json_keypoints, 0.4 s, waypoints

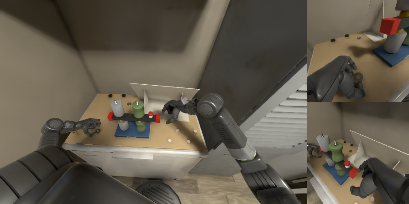R 387 105 1062, -32 39 -87, 77 64 0, 32, tips 16 15 124, 15 79 125, 6 43 74, -10 40 66, -22 39 59. L 244 513 876, 9 -49 -87, -99 -17 0, 26, tips 16 -19 107, 16 -75 107, 6 -44 74, -10 -40 66, -21 -39 60. Base. Head 23 44. Camera 65 35 1481, 66 28 -70, 40 -92 0
{"right": {"points": [425.0, 58.6, 1165.4, 367.0, 88.4, 1061.5, 406.5, 121.5, 1061.7], "thumb": [15.6, 14.8, 124.2], "index": [14.7, 79.1, 124.9], "middle": [6.4, 43.5, 73.8], "ring": [-9.7, 39.9, 66.0], "little": [-21.7, 39.4, 59.5]}, "left": {"points": [233.2, 572.4, 979.6, 221.1, 509.3, 875.7, 266.0, 517.0, 875.8], "thumb": [16.4, -18.8, 106.6], "index": [16.3, -75.1, 107.5], "middle": [6.3, -43.5, 74.5], "ring": [-9.7, -39.8, 65.8], "little": [-20.9, -39.0, 59.6]}, "base": [0.0, 0.0, 0.000], "head": [0.409, 0.769]}

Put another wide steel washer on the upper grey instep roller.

{"right": {"points": [426.0, 59.0, 1165.9, 367.9, 88.8, 1061.9, 407.5, 122.0, 1062.2], "thumb": [16.1, 14.6, 124.7], "index": [14.7, 79.2, 124.9], "middle": [6.4, 43.5, 73.9], "little": [-21.6, 39.4, 59.6]}, "left": {"points": [236.1, 572.7, 973.2, 224.1, 509.7, 869.3, 268.8, 517.4, 869.4], "thumb": [16.5, -18.1, 106.2], "index": [16.3, -75.0, 107.1], "middle": [6.0, -43.5, 74.0], "ring": [-9.8, -39.7, 65.7], "little": [-21.5, -39.0, 59.5]}, "base": [0.0, -0.1, 0.000]}
